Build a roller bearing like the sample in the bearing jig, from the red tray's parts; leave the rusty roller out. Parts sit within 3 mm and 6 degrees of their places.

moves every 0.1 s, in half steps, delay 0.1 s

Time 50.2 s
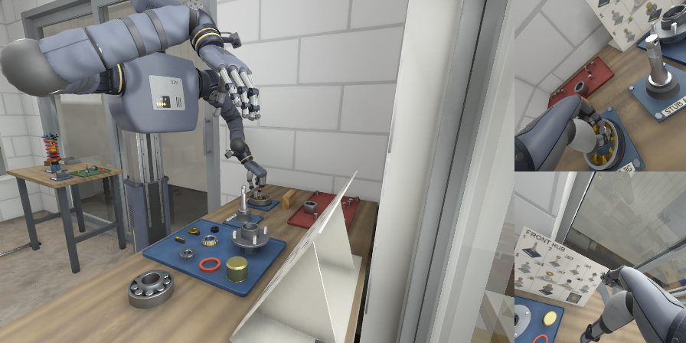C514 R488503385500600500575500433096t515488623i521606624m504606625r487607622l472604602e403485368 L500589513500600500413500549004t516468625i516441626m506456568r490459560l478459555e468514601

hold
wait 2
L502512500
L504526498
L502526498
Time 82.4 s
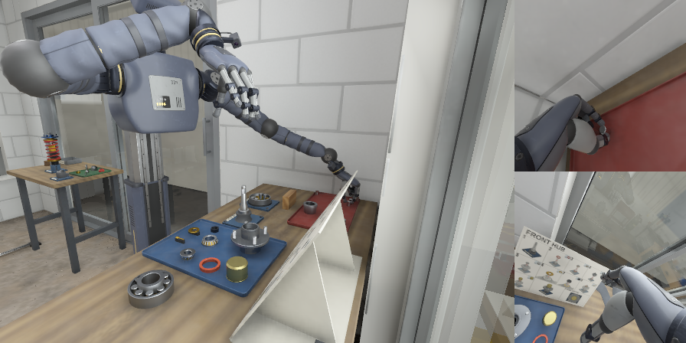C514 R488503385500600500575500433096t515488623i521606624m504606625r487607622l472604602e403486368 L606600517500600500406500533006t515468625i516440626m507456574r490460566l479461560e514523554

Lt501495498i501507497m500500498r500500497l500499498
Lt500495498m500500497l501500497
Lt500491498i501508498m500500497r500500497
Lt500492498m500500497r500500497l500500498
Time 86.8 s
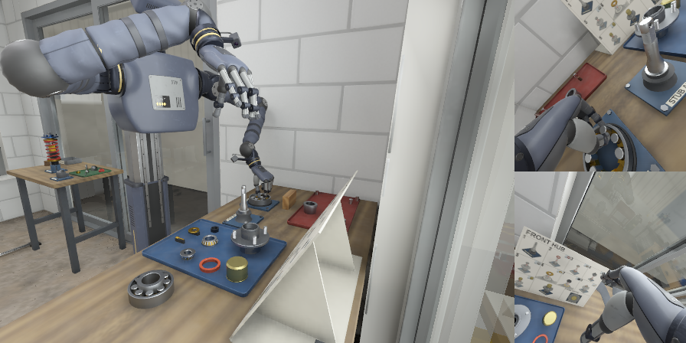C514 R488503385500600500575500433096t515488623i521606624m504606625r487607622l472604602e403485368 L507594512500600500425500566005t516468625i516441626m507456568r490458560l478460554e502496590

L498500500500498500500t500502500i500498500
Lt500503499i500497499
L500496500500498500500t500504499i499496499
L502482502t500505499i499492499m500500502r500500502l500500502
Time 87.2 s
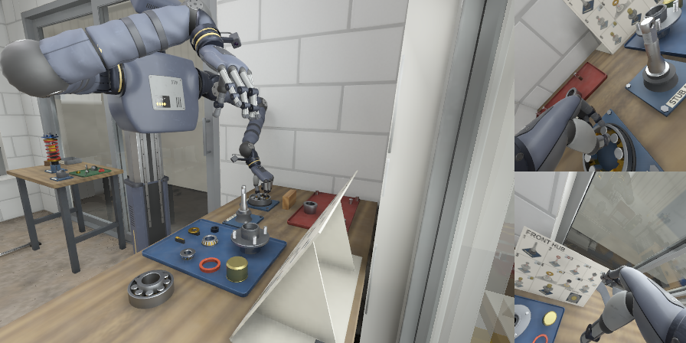C514 R488503385500600500575500433096t515488623i521606624m504606625r487607622l472604602e403485368 L507594512500600500424500565008t516471625i516439626m507456568r490458560l478460554e502497590

L506462504500496500500t500503500r500502503l500501504
L522440512502492498500i500496500m500500502r500502504
L542424524504486498500m500500502r500501503l501501503
L568426541508478496500l501500502
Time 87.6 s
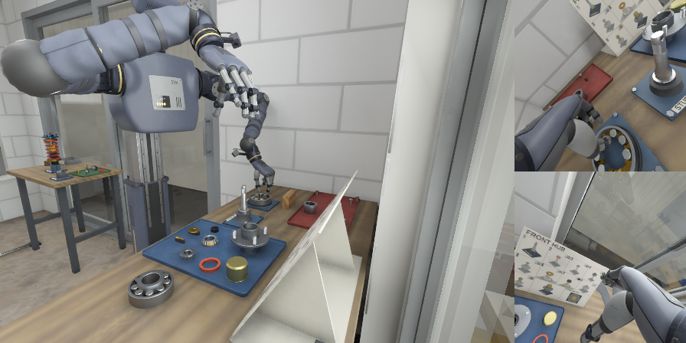C514 R488503385500600500575500433096t515488623i521606624m504606625r487607622l472604602e403485368 L509586513501600501421500562015t515474624i515432625m507456570r490460563l478461557e505488590

L590440553510472494500m499500502r500500502
L601458559512472494500i500501500m499500502r500500502
L609474563512476494500m500500502
L611490565512478494500m500500502
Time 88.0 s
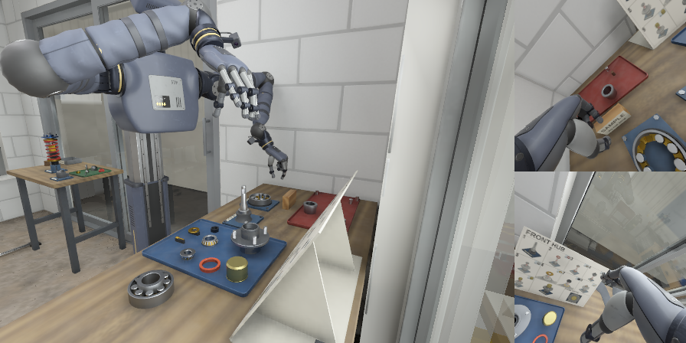C514 R488503385500600500575500433096t515488623i521606624m504606625r487607622l472604602e403485368 L531572526504599509410500544015t515474624i515432625m506456572r490460566l479461559e509461584

L611502565514482494500m500500502
L609514565514484494500e508510494
L609526563514486494500
L605540559514488494500
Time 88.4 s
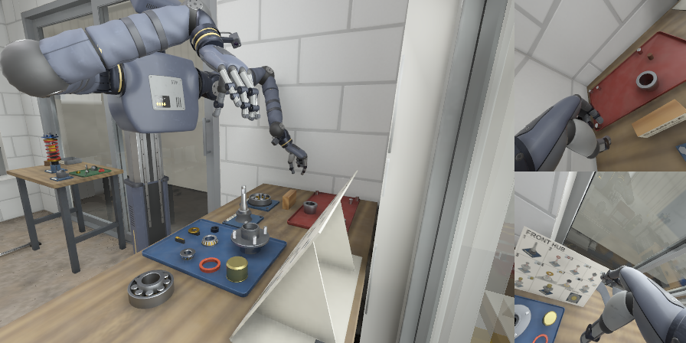C514 R488503385500600500575500433096t515488623i521606624m504606625r487607622l472604602e403485368 L556573541506598520405500531015t515474624i515433625m506457574r490460566l479461559e510463583

L599552557512492494500
L582562551510494496500
L558568539508494498500
L530560520
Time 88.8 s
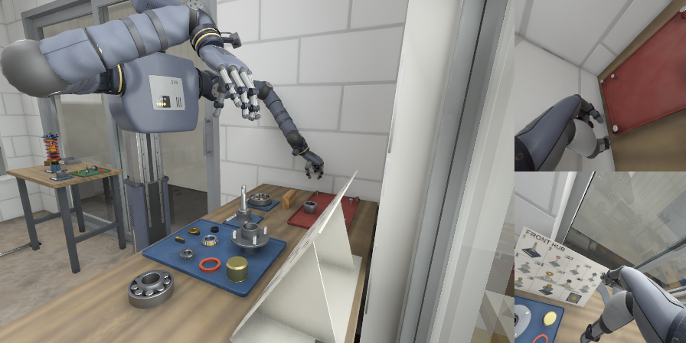C514 R488503385500600500575500433096t515488623i521606624m504606625r487607622l472604602e403485368 L574583551507596527403500525015t515474624i515433625m506457574r490460566l479461559e507482588

L512544504
L502522496502502498500
hold
hold
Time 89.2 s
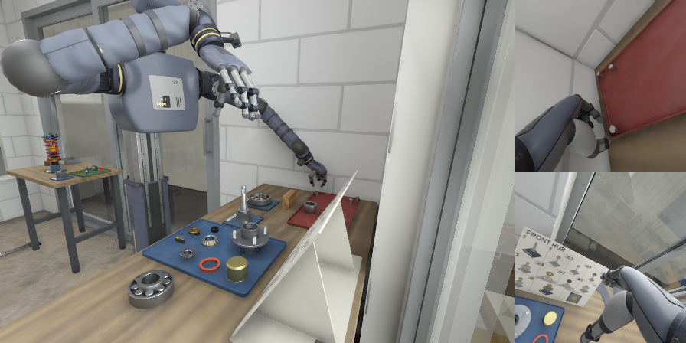C514 R488503385500600500575500433096t515488623i521606624m504606625r487607622l472604602e403485368 L579593554507595530403499524015t515474624i515433625m506457574r490460566l479461559e503498589

hold
L500502500
hold
hold
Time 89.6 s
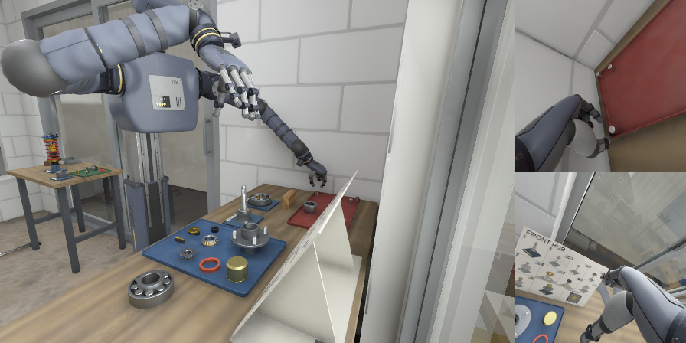C514 R488503385500600500575500433096t515488623i521606624m504606625r487607622l472604602e403485368 L579593554507595530403500524015t515474624i515433625m506457574r490460566l479461559e503499589

L500498500
hold
hold
L498516498
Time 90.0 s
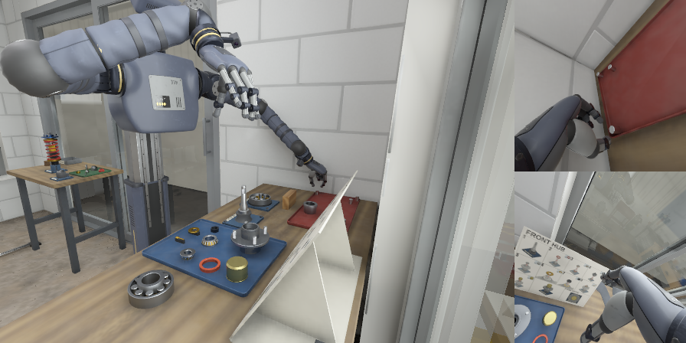C514 R488503385500600500575500433096t515488623i521606624m504606625r487607622l472604602e403485368 L579593554507595530403500524015t515474624i515433625m506457574r490460566l479461559e503499589

L498530498
L500530498
L500524498
L500514500
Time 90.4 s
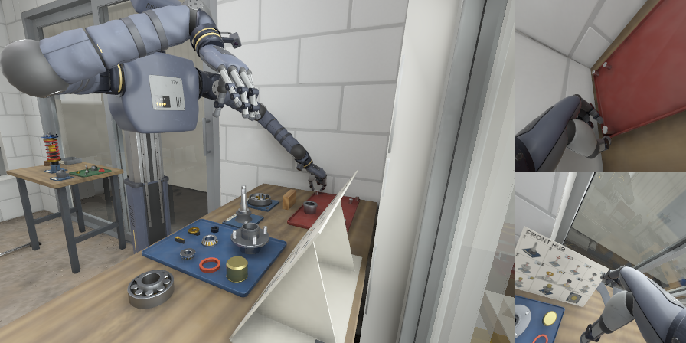C514 R488503385500600500575500433096t515488623i521606624m504606625r487607622l472604602e403485368 L579599554507595530403500524015t515474624i515433625m506457574r490460566l479461559e501505587

hold
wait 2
Lt500495500i500505500
hold
Li500505500
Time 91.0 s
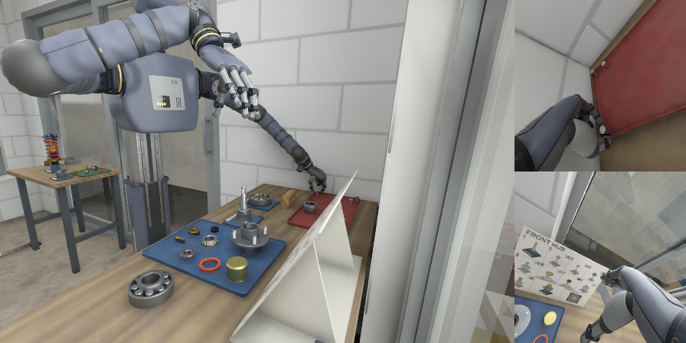C514 R488503385500600500575500433096t515488623i521606624m504606625r487607622l472604602e403485368 L579600554507595530403500524012t515472624i515435626m506457574r490460566l479461559e501506587

Lt499496500i500506500
Lt499496500i500506500
Lt500496500i501506500
Lt501498499i501503499
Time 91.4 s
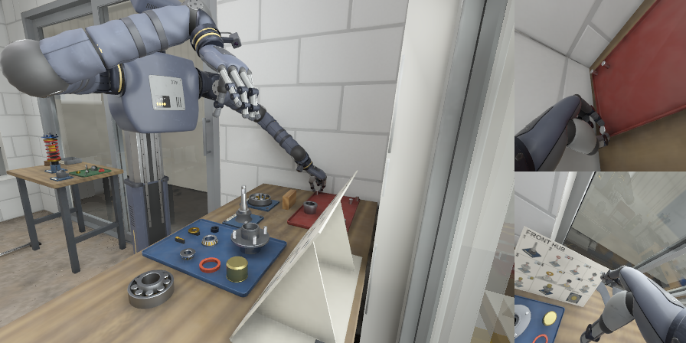C514 R488503385500600500575500433096t515488623i521606624m504606625r487607622l472604602e403485368 L579600554507595530403500524006t515468625i515440626m506456574r490460566l479461559e501506587

Lt501495498i501506498m500500498r500499498l500500498
Li501505498m500500497r500500497
Lt500492498i500507498l501500497
Lt500493499m500500497r500500497
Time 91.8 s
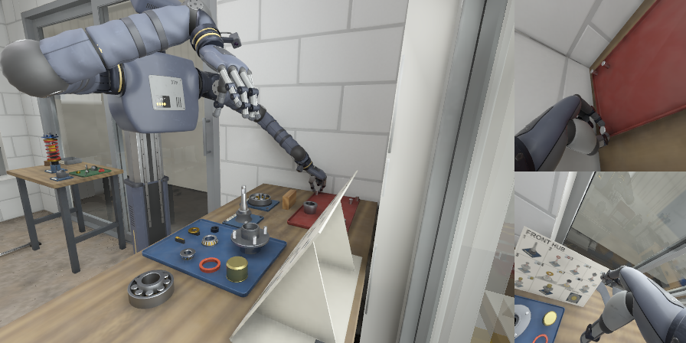C514 R488503385500600500575500433096t515488623i521606624m504606625r487607622l472604602e403485368 L579600554507595530403500524005t515468624i516441626m506456573r490460564l478461558e501506587

Lm500500497l501499498
hold
L498492500i501506498m500500497r500499498l500499498
L496476498
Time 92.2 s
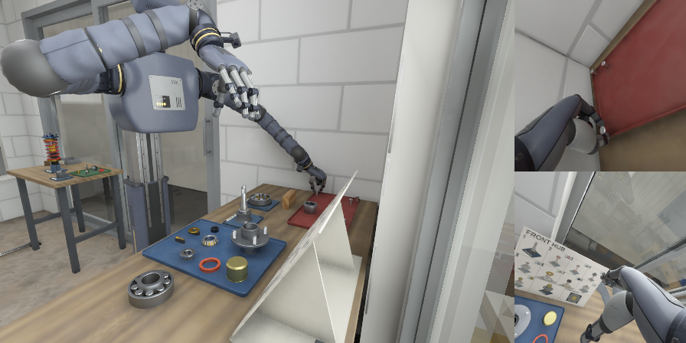C514 R488503385500600500575500433096t515488623i521606624m504606625r487607622l472604602e403485368 L578600554507595530403500524005t515468625i516441626m506456569r490460562l479460556e501506587

L488454494
L476432488
L454422478500502500500
L430422461500504500500
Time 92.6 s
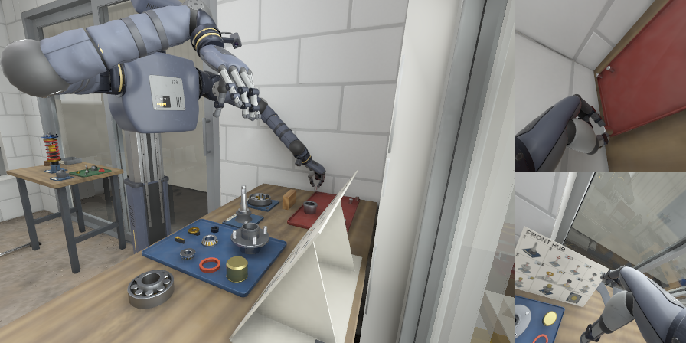C514 R488503386500600500575500433096t515488623i521606624m504606625r487607622l472604602e403485368 L575588552508595530403500524005t515468625i516441626m506456567r490459560l479460554e505487589

L412432451500506500500e542360458
L400446449500506502500e522406464
L396458451500506502500e508440480
L392472451500508502500e502474494
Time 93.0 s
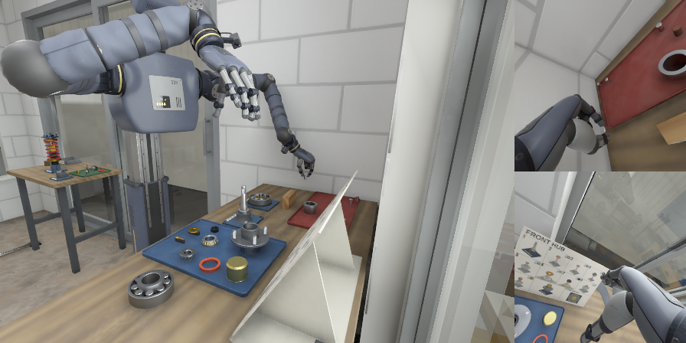C514 R488503385500600500575500433096t515488623i521606624m504606625r487607622l472604602e403486368 L555574541509595530404500529004t515468625i516441626m506456567r490459560l479460554e512464582

L390484447500512500500e498514506
L391498445500514500500
L394516447500516502500
L398534449500518502500
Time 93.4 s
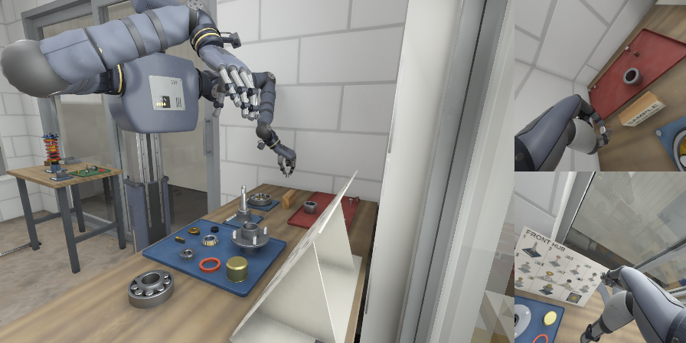C514 R488503385500600500575500433096t515488623i521606624m504606625r487607622l472604602e403486368 L531572530512595528407501538004t515468625i516441626m506456567r490459560l479460554e509475586

L414550457500516500500
L438562469500512500500t502493498
L464562482500508500500
L484548490
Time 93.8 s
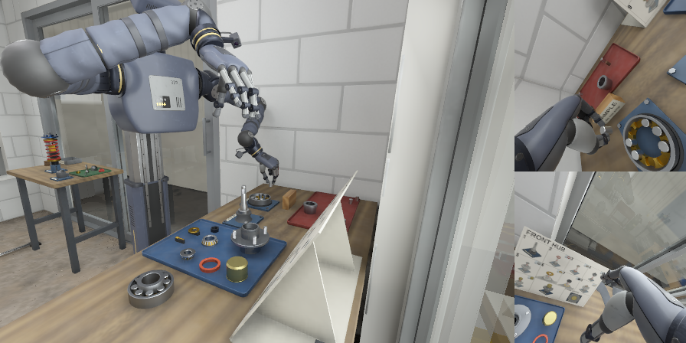C514 R488503386500600500575500433096t515488623i521606624m504606625r487607622l472604602e403486368 L514584522515595528412500547004t515468625i516441626m506456567r490459560l479460554e496504592

L496530496
hold
hold
hold
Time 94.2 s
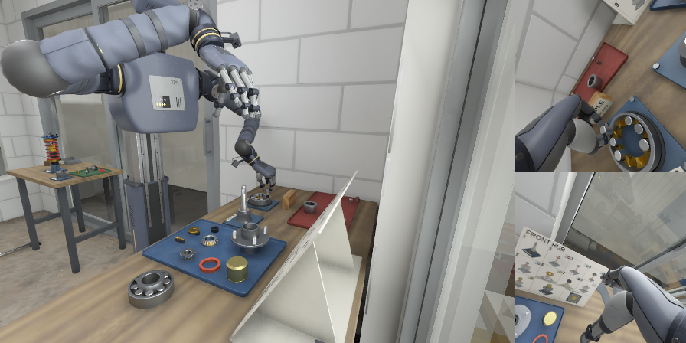C514 R488503385500600500575500433096t515488623i521606624m504606625r487607622l472604602e403486368 L513589521515595527412500548004t516468625i516441626m506456567r490459560l479460554e494507592

hold
hold
hold
hold
L500514498
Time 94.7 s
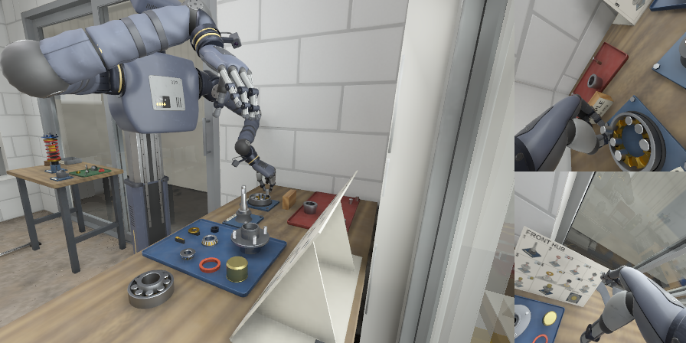C514 R488503385500600500575500433096t515488623i521606624m504606625r487607622l472604602e403486368 L513589521515595527412500548004t516468625i516441626m506456567r490459560l479460554e494507592

L502526498
L502524498
L498518500
L498510500
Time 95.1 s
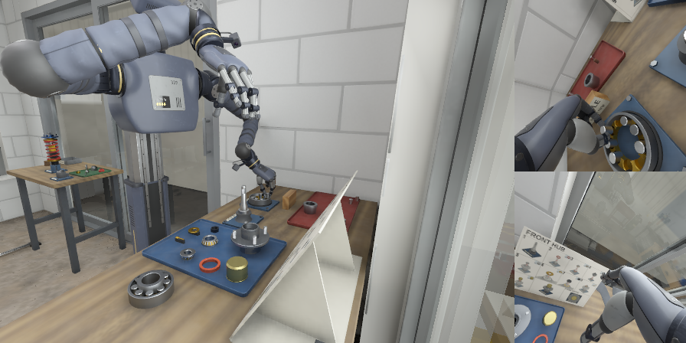C514 R488503385500600500575500433096t515488623i521606624m504606625r487607622l472604602e403486368 L514594520515595527412500548004t516468625i516441626m506456567r490459560l479460554e491511592

hold
hold
Lt500495499i501505499
Lt500498500i500502500
L500500500500498500500t500501500i500499500
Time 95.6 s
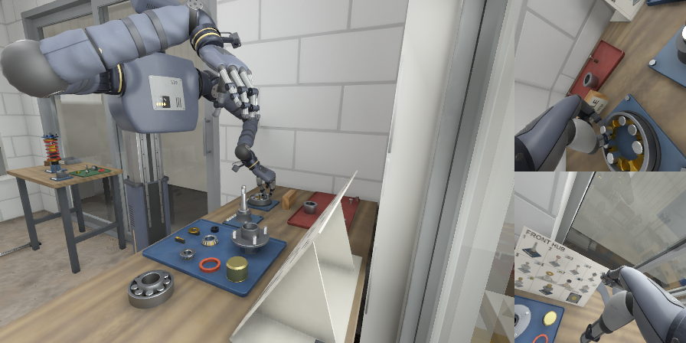C514 R488503385500600500575500433096t515488623i521606624m504606625r487607622l472604602e403486368 L513594520515595527412500548005t516468625i516441626m506456567r490459560l479460554e491512592

Lt500502500i500498500
L502502500500498500500t500503500i499496500
L502498500t500504500i499495500
L502484500t500505500i499490500m500500502r500500502l500500502
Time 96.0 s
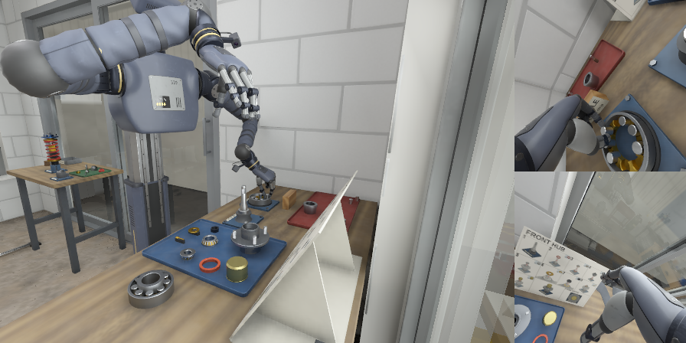C514 R488503385500600500575500433096t515488623i521606624m504606625r487607622l472604602e403486368 L513594520515595527412500547007t516471625i516441625m506456567r490459560l479460554e491512592

L504466498500502500500t500502500i500493500m500500505r500501504l500501504
L516444488498506502500i500496500m500500505r500501505
L532428476496512504500m500501504r500500502
L554426459494520504500i500501500m500500502r500500502l500500502
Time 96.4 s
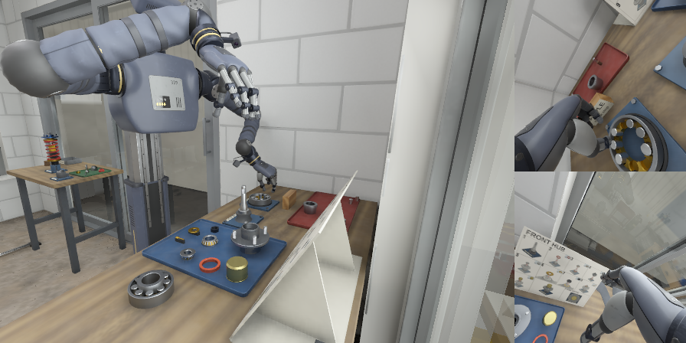C514 R488503385500600500575500433096t515488623i521606624m504606625r487607622l472604602e403486368 L515587519515595526413500549015t516474625i515432626m506456571r490460564l478460557e495506592

L575434445492526506500m500500502
L587448437492528508500
L595462433490528508500
L597478431490528508500
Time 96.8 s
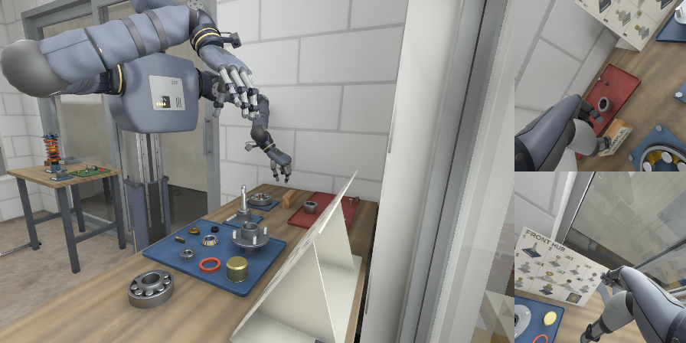C514 R488503385500600500575500433096t515488623i521606624m504606625r487607622l472604602e403486368 L533572506514597518425499566015t516474625i515432626m506457574r490460566l478460559e505494588

L599488429490526508500
L601500427490524510500
L601512427492524510500
L597524427492522510500
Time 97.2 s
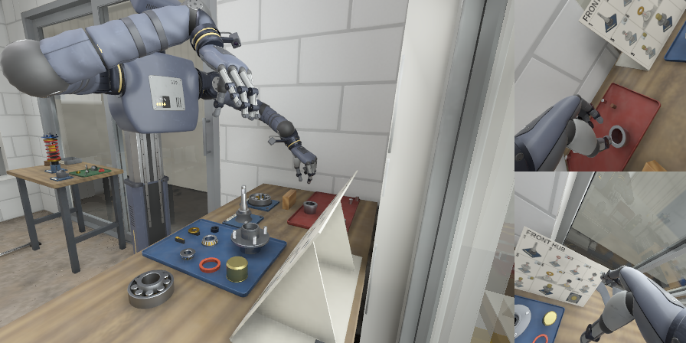C514 R488503386500600500575500433096t515488623i521606624m504606625r487607622l472604602e403486368 L552570492510599509437499578015t516474625i515432626m506457574r490460566l478460559e507506581

L595534429492520510500
L589548433494520508500
L581562439494518508500
L560572453496512506500
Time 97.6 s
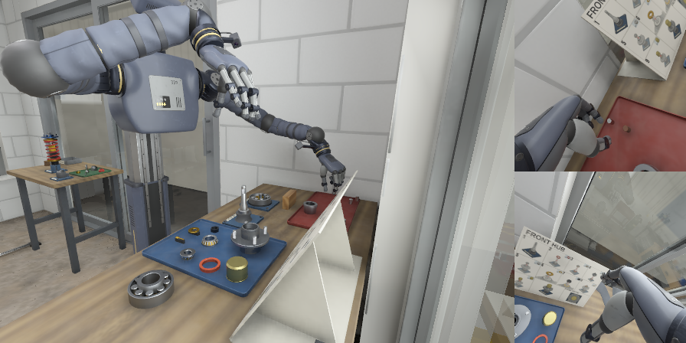C514 R488503385500600500575500433096t515488623i521606624m504606625r487607622l472604602e403486368 L574576476504600502451500587015t516474625i515432626m506457574r490460566l478460559e514519560

L538574466498508504500
L518564484
L504546494500502500500
L498524500
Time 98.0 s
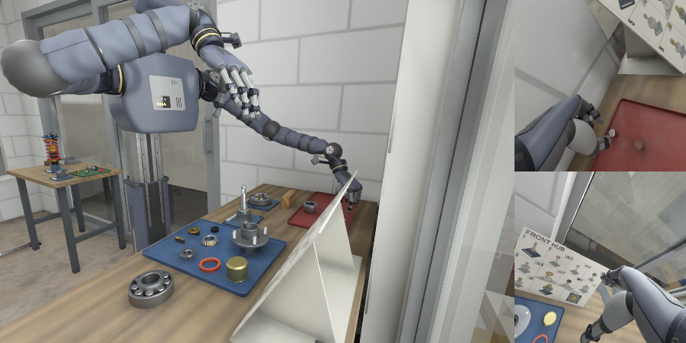C514 R488503385500600500575500433096t515488623i521606624m504606625r487607622l472604602e403486368 L584591468500600500457500590015t516474625i515432626m506457574r490460566l478460559e516526540

hold
hold
L500500500
hold
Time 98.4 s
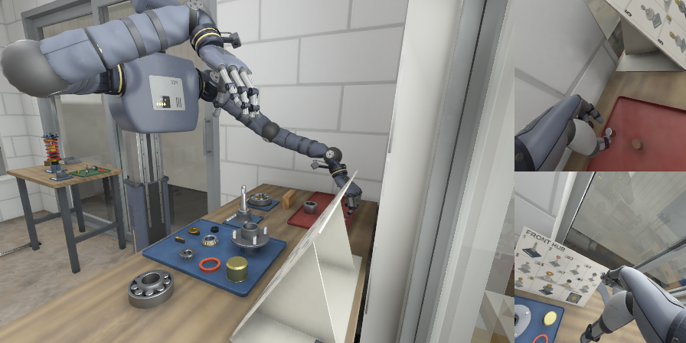C514 R488503385500600500575500433096t515488623i521606624m504606625r487607622l472604602e403486368 L584593468500600500457500590015t516474625i515432626m506457574r490460566l478460559e516526539

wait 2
L500516500
L500530500
L500530500
L500524500
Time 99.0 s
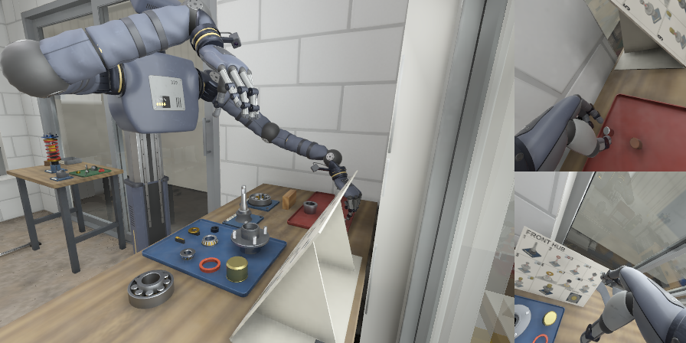C514 R488503385500600500575500433096t515488623i521606624m504606625r487607622l472604602e403486368 L584597468500600500457500590015t516474625i515432626m506457574r490460566l478460559e515528537

hold
L500502500
hold
hold
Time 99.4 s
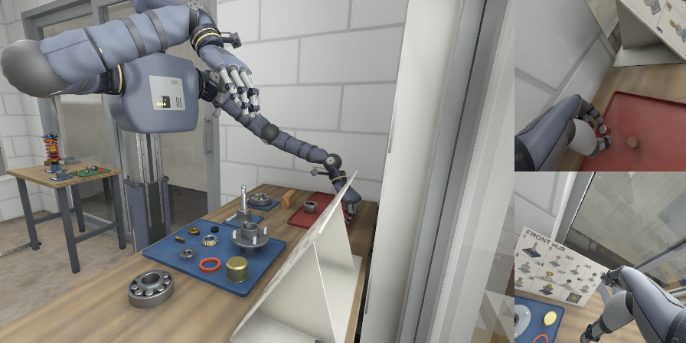C514 R488503385500600500575500433096t515488623i521606624m504606625r487607622l472604602e403486368 L584600468500600500457500590015t516474625i515432626m506457574r490460566l478460559e515528536

Lt499494500i500505500
Lt499493500i500506500
Li500506500
Lt500493499i500507499
Lt500493500i501507500
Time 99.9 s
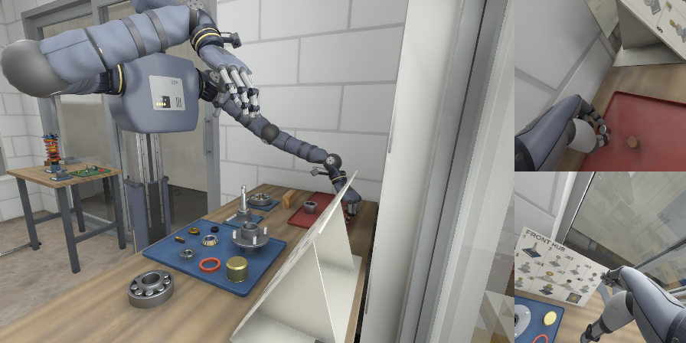C514 R488503385500600500575500433096t515488623i521606624m504606625r487607622l472604602e403486368 L584600468500600500457500590006t515468625i515438626m506457574r490460566l478460559e515528536

Lt500496499i500503499
Lt501494498i501506498m500500498r500499498l501500498
Lm500500497r500500497
Ll501500497
